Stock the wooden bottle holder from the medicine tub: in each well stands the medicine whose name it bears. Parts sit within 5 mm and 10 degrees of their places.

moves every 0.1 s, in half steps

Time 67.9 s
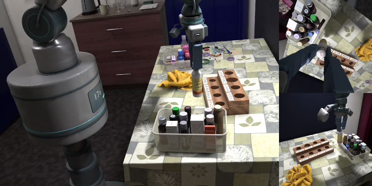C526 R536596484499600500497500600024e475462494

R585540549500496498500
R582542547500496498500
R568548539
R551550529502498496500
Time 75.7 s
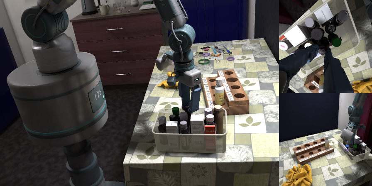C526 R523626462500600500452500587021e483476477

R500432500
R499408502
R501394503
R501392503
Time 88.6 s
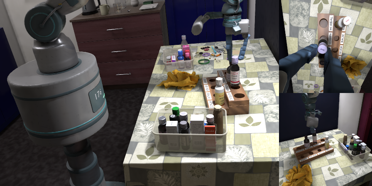C526 R578608515500600499407500536023e497491510

hold
R497498499502500499500
R497496499
hold
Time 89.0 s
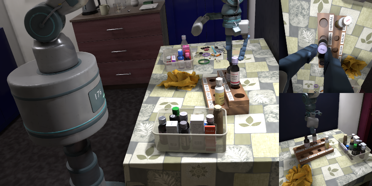C526 R578608515500600500407500536023e498491510

hold
hold
R497496497
R496496495
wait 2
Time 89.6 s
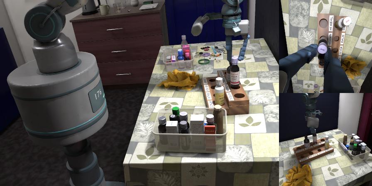C526 R578608514500600500407500536023e497491510

hold
R499504498
R500512496
R500522496
R501528497
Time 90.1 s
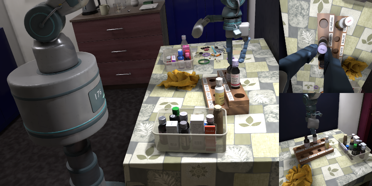C526 R578611514500600500407500536023e499493509

R497526499
R497518499
R497506499
hold
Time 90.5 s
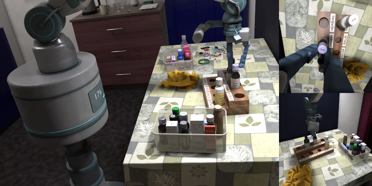C526 R578615514500600500407500536023e500496509

hold
R497500499500500500513
hold
hold
hold
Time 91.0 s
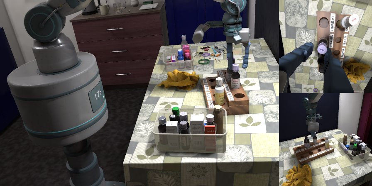C526 R578616514500600500407500536036e500496510

hold
hold
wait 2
R496480500
R493460498
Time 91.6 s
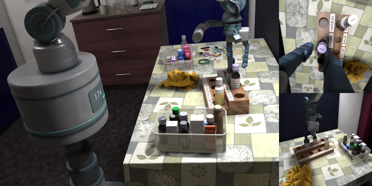C526 R578613514500600500407500536036e500496510

R489438494
R481430484
R467446464
R453474443
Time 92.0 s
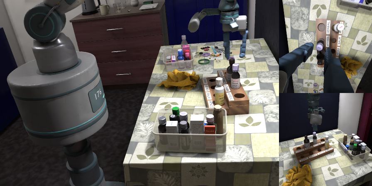C526 R573602509500600500407500536036e494485507

R440500429
R433512421
R427518417
R427520417
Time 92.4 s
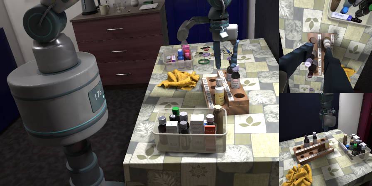C526 R559605492500600500407500536036e489477499

R427520417
R427520417
R427520416
R428520418
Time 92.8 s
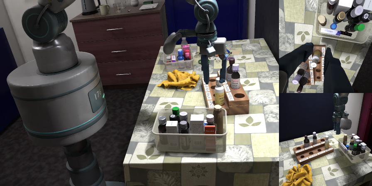C526 R544610475500600501407500536036e484473489

R428520418
R431520419
R438522427
R447526439
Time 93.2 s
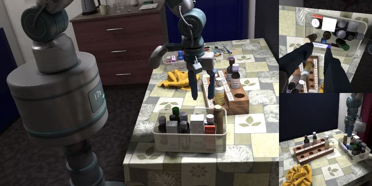C526 R530615459500600501407500536036e480472478

R463522460
R479516480
R492508495
hold
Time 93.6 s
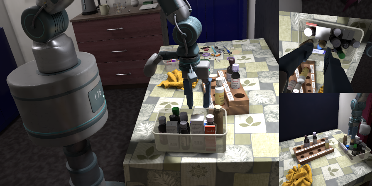C526 R527619454500600501407500536036e480473474

hold
hold
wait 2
R500498504
hold
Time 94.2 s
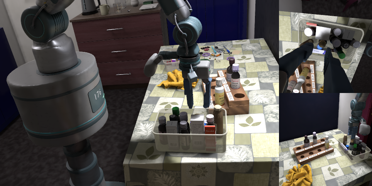C526 R527619455500600500407500536036e480473474

R500498504
hold
hold
R496512501
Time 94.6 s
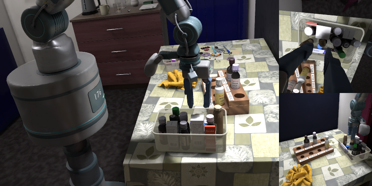C526 R527619455500600500407500536036e480473474

R496528501
R496538501
R498536501
R500532500
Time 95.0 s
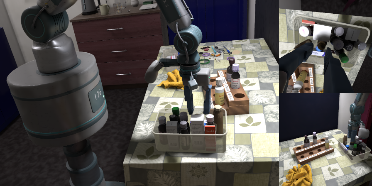C526 R527626455500600500407499536036e484478473

R502528499
R504518499
hold
hold
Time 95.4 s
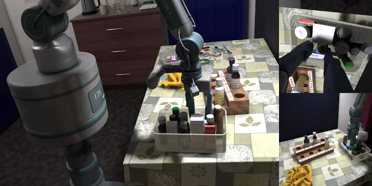C526 R527631455500600500407499536036e486482472

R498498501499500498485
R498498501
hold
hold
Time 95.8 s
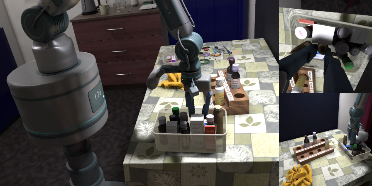C526 R527631455500600500407500536024e486482472

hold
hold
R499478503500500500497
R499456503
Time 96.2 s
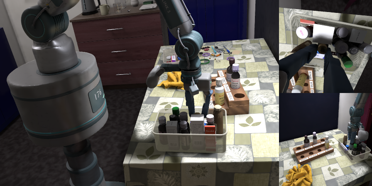C526 R527628455500600500407500536024e486481472

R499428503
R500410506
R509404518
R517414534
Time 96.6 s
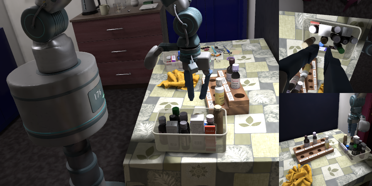C526 R529610457501600500407500536021e477469476

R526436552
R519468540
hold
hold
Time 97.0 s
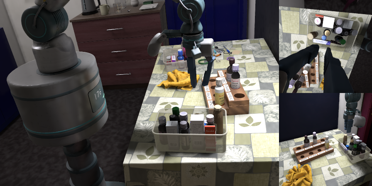C526 R532604463500600500407500536021e475465482

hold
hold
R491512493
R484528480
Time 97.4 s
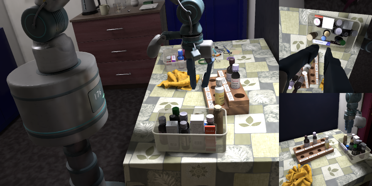C526 R531606462500600500407500536021e475466481

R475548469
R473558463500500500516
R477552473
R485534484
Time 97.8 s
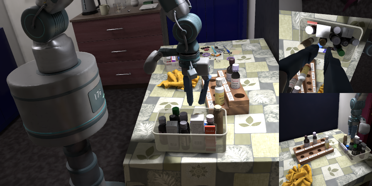C526 R527618456500600501407500536027e479472475

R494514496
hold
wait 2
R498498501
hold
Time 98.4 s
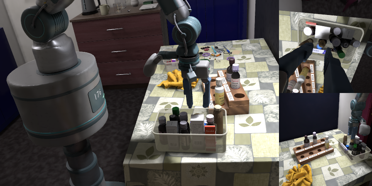C526 R526619455500600500407500536037e480473474

hold
R498512501
R496528501
R496538501
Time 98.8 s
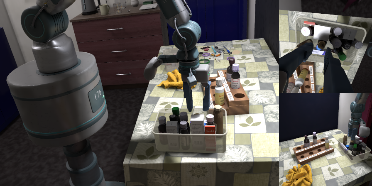C526 R526623455500600500407500536037e482475474

R498536501
R502532499
R504528499
R504518500
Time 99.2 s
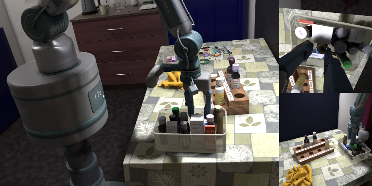C526 R527630455500600500407500536037e485481472

hold
R498498501
R498498501500500500485
R498498501
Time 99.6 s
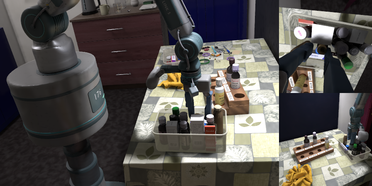C526 R527631455500600500407500536034e486482472

hold
hold
R498496501498500501497
hold
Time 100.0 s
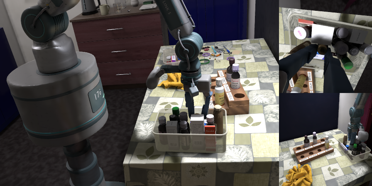C526 R527631455499600500407499536024e486482472

hold
hold
R499480503
R499460503
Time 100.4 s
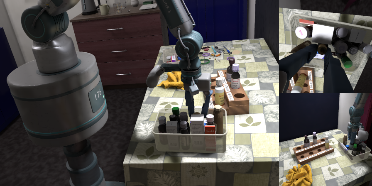C526 R527628455499600500407499536024e486481472

R499430503
R500410506
R508402516
R517412532
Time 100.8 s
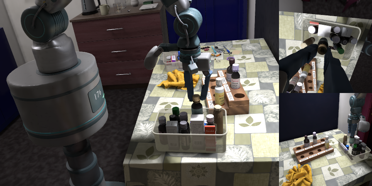C526 R528611457500600500407500536024e478470476

R530430555
R540444577
R547452589
R548456591501500497500
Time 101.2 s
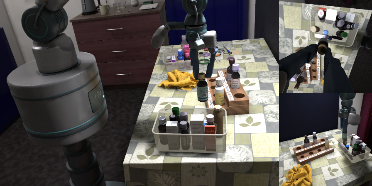C526 R537599473499600499407500536024e475464487

R548458591
R548460591
R551464592
R551468594
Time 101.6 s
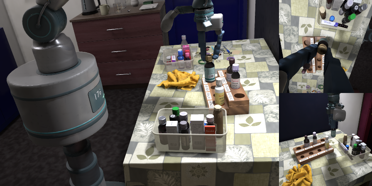C526 R548592492500600499407500536024e476464497

R549476594
R550480594
R552482596
R552484596
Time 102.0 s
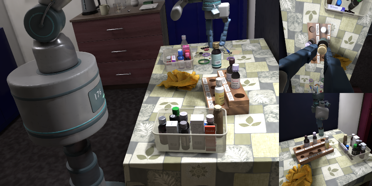C526 R560588512500600499407500536024e481468507

R552484596
R551484594
R551486592
R547492589
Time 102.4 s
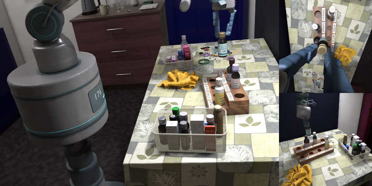C526 R571586532500600499407500536024e487476517

R542512580
R535538568
R529566553
R524584540
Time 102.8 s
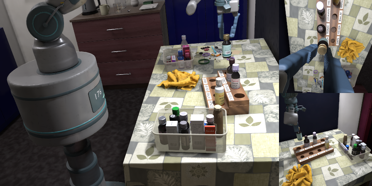C526 R579596546500600499407500536024e494489525

R516590530
R511584522
R504562511
R500538504
